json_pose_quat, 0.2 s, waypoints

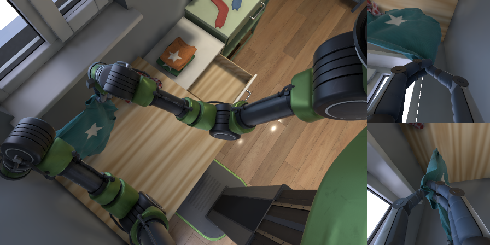R 609 23 1206, 29 25 -92, -94 28 -22, 0, tips 0 -5 146, 12 4 146, -12 6 148. L 598 283 1257, 44 -1 -90, -5 100 -3, 0, tips 0 2 140, 12 -2 143, -12 -9 145. Base. Camera 210 106 1918, 15 -24 -96, -79 -61 3
{"right": {"position": [0.609, 0.023, 1.206], "rotation": [0.196, -0.601, 0.775, 0.010], "gripper": 0.000, "thumb": [0.000, -0.005, 0.146], "index": [0.012, 0.004, 0.146], "middle": [-0.012, 0.006, 0.148]}, "left": {"position": [0.598, 0.283, 1.257], "rotation": [0.228, -0.030, 0.973, -0.010], "gripper": 0.000, "thumb": [0.000, 0.002, 0.140], "index": [0.012, -0.002, 0.143], "middle": [-0.012, -0.009, 0.145]}, "base": [0.000, 0.000, 0.000]}

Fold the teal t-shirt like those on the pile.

{"right": {"position": [0.614, 0.026, 1.222], "rotation": [0.164, -0.619, 0.768, -0.005], "thumb": [0.000, 0.023, 0.128], "index": [0.012, -0.016, 0.135], "middle": [-0.012, -0.017, 0.135]}, "left": {"position": [0.601, 0.293, 1.239], "rotation": [0.214, -0.038, 0.976, -0.005], "thumb": [0.000, -0.011, 0.133], "index": [0.012, 0.008, 0.138], "middle": [-0.012, 0.007, 0.137]}}
